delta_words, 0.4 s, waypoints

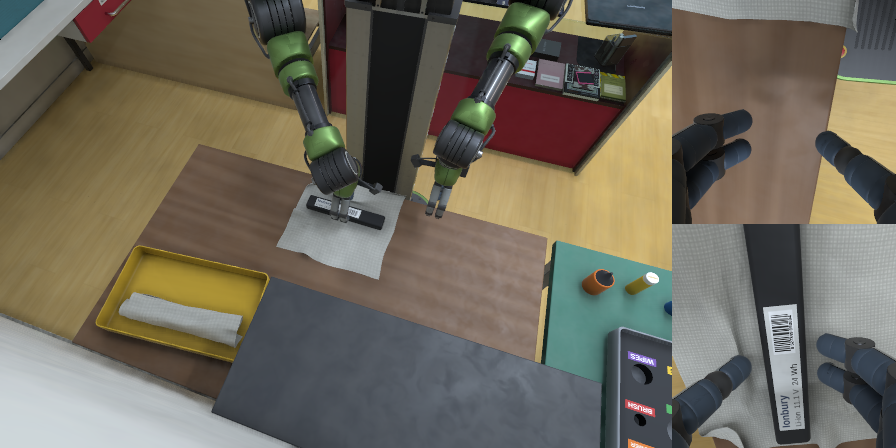R 4 857 524, -1 100 -3, -34 -3 -94, 46, tips 0 -32 145, 12 31 147, -12 31 147. L 224 840 515, -8 97 -24, 33 25 91, 45, tips 0 31 146, 12 -31 147, -12 -31 147. Base. Camera 902, -2 88 48, 100 2 0

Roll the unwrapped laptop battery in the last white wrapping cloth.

R left 49 up 2 away 96 tipnear 17 tipleft 6 open 1t500500500i500499499m500499499 L left 81 down 17 away 67 tipnear 6 tipleft 3 close 1t500500500i500500500m500500500
